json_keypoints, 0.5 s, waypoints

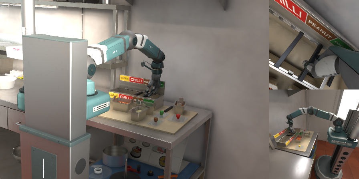R 683 -3 888, -64 7 -77, 77 -8 -64, 0, tips 44 51 116, 20 49 123, 5 40 64. Base. Camera -958 -844 1395, 84 48 -25, 51 -86 5
{"arm": {"points": [758.9, -10.3, 980.0, 675.0, -1.7, 894.0, 690.3, -3.3, 881.3], "thumb": [44.1, 51.1, 116.0], "index": [20.1, 49.0, 122.5], "middle": [5.3, 39.9, 63.8]}, "base": [0.0, 0.0, 0.000]}

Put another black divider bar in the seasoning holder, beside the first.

{"arm": {"points": [758.0, -12.9, 976.2, 674.0, -4.4, 890.3, 689.9, -6.1, 877.0], "thumb": [40.2, 55.1, 114.7], "index": [20.3, 47.8, 122.0], "middle": [5.3, 40.0, 63.8]}, "base": [0.0, 0.0, 0.001]}
